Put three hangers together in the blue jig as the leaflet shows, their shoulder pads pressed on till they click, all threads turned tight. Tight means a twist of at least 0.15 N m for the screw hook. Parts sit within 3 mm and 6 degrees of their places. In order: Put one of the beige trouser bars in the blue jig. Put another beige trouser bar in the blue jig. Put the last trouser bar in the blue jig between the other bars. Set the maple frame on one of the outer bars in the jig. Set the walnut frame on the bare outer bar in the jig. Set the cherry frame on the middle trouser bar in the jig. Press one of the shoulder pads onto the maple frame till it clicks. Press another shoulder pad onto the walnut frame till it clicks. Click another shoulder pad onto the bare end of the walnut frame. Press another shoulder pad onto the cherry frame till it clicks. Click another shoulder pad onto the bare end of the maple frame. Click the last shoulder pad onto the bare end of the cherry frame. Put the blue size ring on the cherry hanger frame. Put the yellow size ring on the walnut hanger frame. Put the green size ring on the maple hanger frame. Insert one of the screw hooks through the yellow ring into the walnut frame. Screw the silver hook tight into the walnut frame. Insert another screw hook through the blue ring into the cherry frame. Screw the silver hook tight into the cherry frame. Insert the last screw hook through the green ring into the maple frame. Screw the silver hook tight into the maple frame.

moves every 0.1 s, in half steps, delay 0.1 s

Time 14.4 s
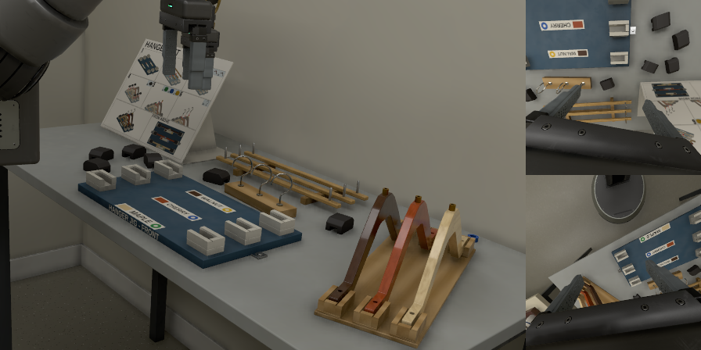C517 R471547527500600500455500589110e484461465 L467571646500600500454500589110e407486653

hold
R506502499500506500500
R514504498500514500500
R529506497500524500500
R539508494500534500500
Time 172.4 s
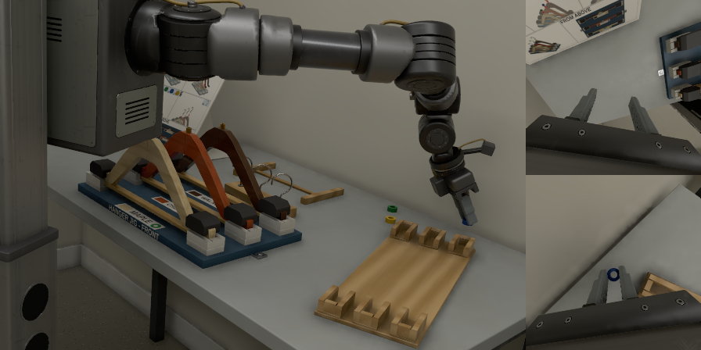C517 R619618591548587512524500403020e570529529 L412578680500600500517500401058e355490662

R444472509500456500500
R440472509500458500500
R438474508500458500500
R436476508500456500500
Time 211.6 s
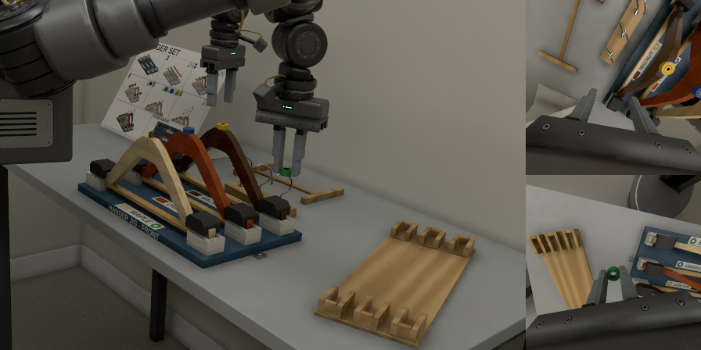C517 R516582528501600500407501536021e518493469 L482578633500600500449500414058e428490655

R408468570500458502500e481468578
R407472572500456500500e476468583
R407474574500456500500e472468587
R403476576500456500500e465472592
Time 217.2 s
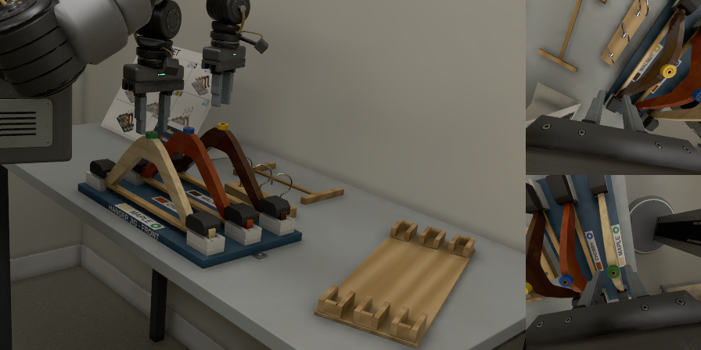C517 R453581576500600500427500432039e489486532 L483579633500600500453500412030e429491654

R563460425e547464410 L535540494500458500500
R575476409e557476396 L537542494500458500500
R581488400e561486388 L537544494500458500500
R581492398e557496384 L537544494502458498500
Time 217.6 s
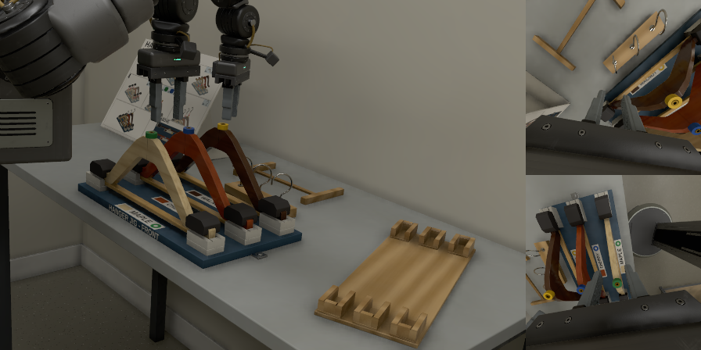C517 R463573564500600500427501432039e497479517 L489586632499600500477500403030e435498652

R581496400e552500381 L537544496502458498500
R581500400e546506378 L535544496500458498500
R583508398e542514379 L527544496500458500500
R583516400e537524380 L519542497500462500500
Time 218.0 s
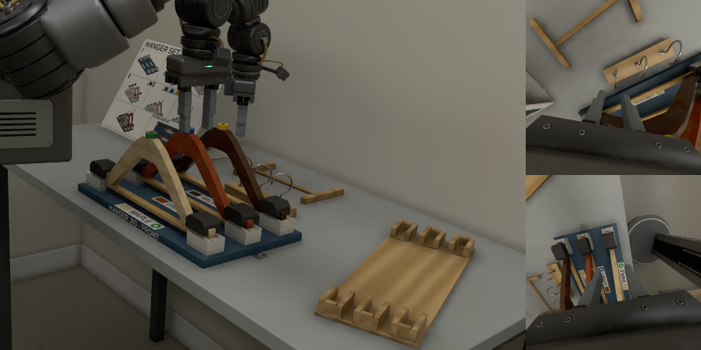C517 R479572544500600500427500432039e507479494 L496595631500600500505500400030e441505649

R581524402e531530383 L508536499500472500500
R574524407e522532388 L502528500500482498500
R559520424e512526411 L500514500
R543512446
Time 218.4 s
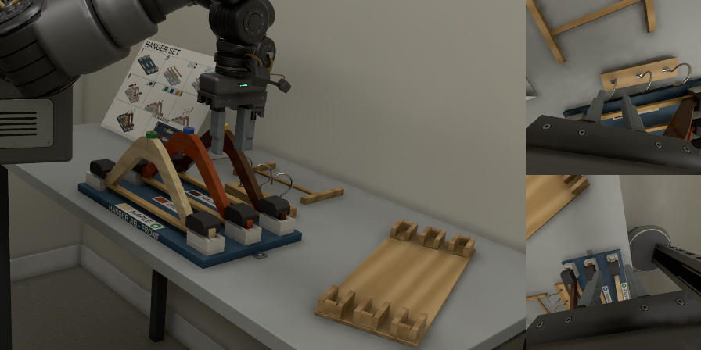C517 R494576526500600500427500432039e513484471 L499602631500600500525500403030e444511648

R523506471 L500500500500500500500
R510502489
hold
hold
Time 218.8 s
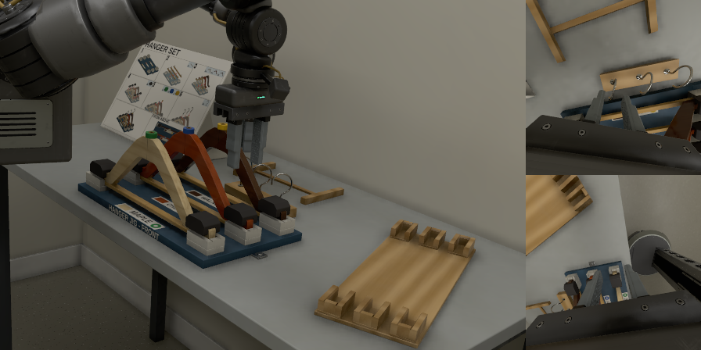C517 R500578518500600500427500432039e514487462 L499603631500600500526500403030e444512648

hold
L498514500
L496532501
L496548501
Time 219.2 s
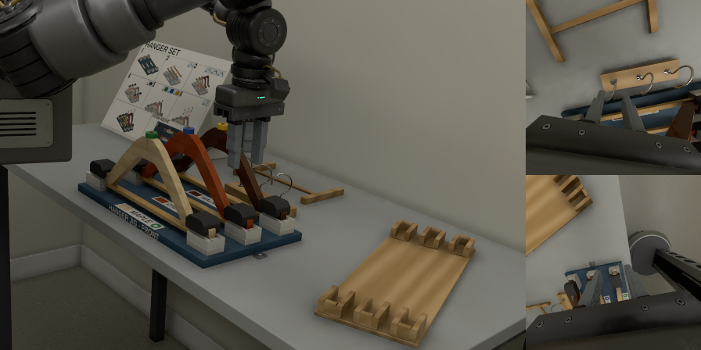C517 R500578518500600500427500432039e514487463 L499603631500600500526500403030e444512648

L498552502
L500554500
L500554498
L500548498
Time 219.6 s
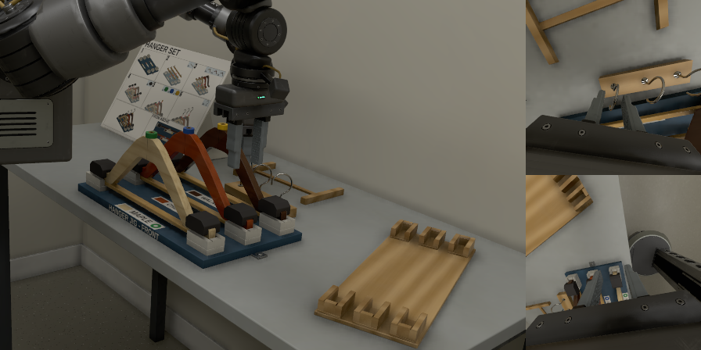C517 R500578518500600500427500432039e514487463 L498613631500600500526500403030e445519648

L500540500
L498526500
hold
hold
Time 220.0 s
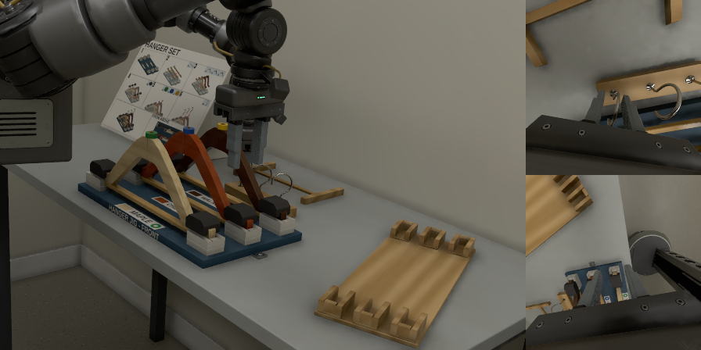C517 R500578518500600500427500432039e514487463 L498621631500600500526500403030e447524648

hold
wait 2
L500500500500500500470
hold
hold
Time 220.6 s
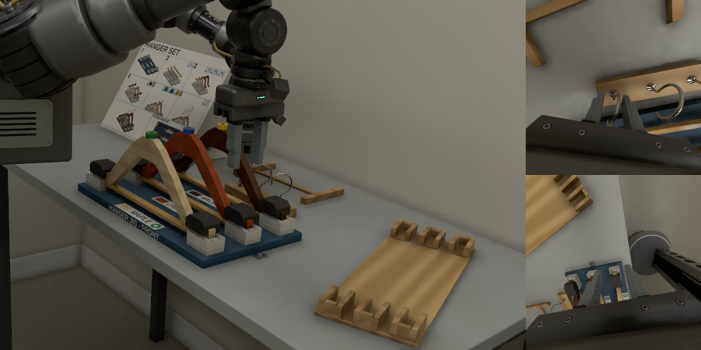C517 R500578518500600500427500432039e514487463 L498621631500600500526500403030e446524648

L500500500
hold
hold
L500488500
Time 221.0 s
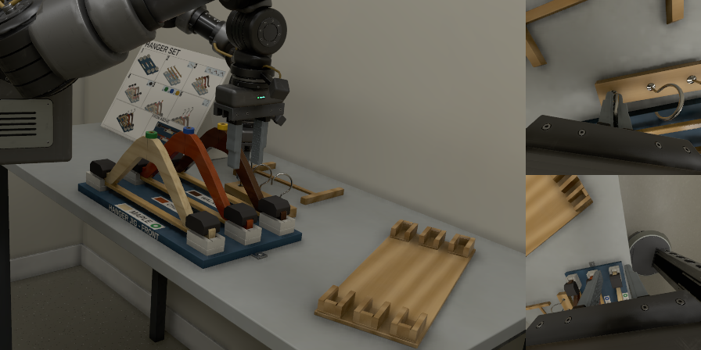C517 R500578518500600500427500432039e514487463 L498621631500600500526500403004e446524648

L500470500
L500446500500506500500
L500426500500518500500
L498408498500530500500
